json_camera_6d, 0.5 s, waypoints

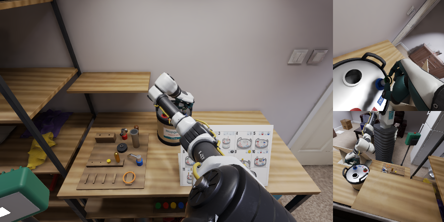R 96 -11 878, 3 75 66, 95 -23 21, 12, tips 17 28 106, 17 66 108, 6 44 69, -10 40 61, -21 40 56. Base. Head -56 38. Camera 772, 0 -79 -62
{"arm": {"position": [0.096, -0.011, 0.878], "rotation": [-0.312, -0.618, 0.722, 0.950, -0.230, 0.213], "gripper": 0.012, "thumb": [0.017, 0.028, 0.106], "index": [0.017, 0.066, 0.108], "middle": [0.006, 0.044, 0.069], "ring": [-0.010, 0.040, 0.061], "little": [-0.021, 0.040, 0.056]}, "base": [0.000, 0.000, 0.000], "head": [-0.979, 0.663]}

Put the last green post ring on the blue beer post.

{"arm": {"position": [0.097, -0.005, 0.882], "rotation": [-0.311, -0.618, 0.722, 0.950, -0.229, 0.213], "gripper": 0.009, "thumb": [0.017, 0.028, 0.105], "index": [0.017, 0.062, 0.107], "middle": [0.006, 0.044, 0.070], "ring": [-0.010, 0.040, 0.062], "little": [-0.021, 0.040, 0.056]}, "base": [0.000, 0.000, 0.000], "head": [-0.978, 0.663]}
